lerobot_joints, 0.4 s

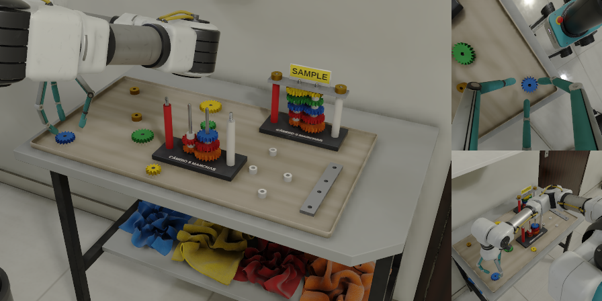R joints 75 14 -91 120 70 -95 -15, 406 99 52, 0 -1 -100, -51 86 -1, 57, tips 0 -35 199, 30 18 199, -30 17 199. Torso joints 290. Base. Camera -379 -822 739, 71 43 -55, 52 -85 0
{"j1.pos": 75.3, "j2.pos": 14.3, "j3.pos": -91.4, "j4.pos": 120.3, "j5.pos": 70.4, "j6.pos": -94.8, "j7.pos": -14.8, "grip.pos": 32, "thumb_x.pos": 0.0, "thumb_y.pos": -35.0, "thumb_z.pos": 199.4, "index_x.pos": 30.0, "index_y.pos": 17.6, "index_z.pos": 199.2, "middle_x.pos": -29.8, "middle_y.pos": 17.2, "middle_z.pos": 199.0, "t1.pos": 289.8, "forward.pos": 0.0, "left.pos": 0.0, "turn_left.pos": 0.0}

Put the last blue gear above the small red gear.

{"j1.pos": 74.7, "j2.pos": 13.3, "j3.pos": -92.0, "j4.pos": 119.6, "j5.pos": 69.2, "j6.pos": -94.2, "j7.pos": -14.3, "grip.pos": 32, "thumb_x.pos": 0.0, "thumb_y.pos": -35.1, "thumb_z.pos": 199.4, "index_x.pos": 29.9, "index_y.pos": 17.4, "index_z.pos": 199.3, "middle_x.pos": -29.5, "middle_y.pos": 16.9, "middle_z.pos": 199.0, "t1.pos": 289.8, "forward.pos": 0.0, "left.pos": 0.0, "turn_left.pos": 0.0}
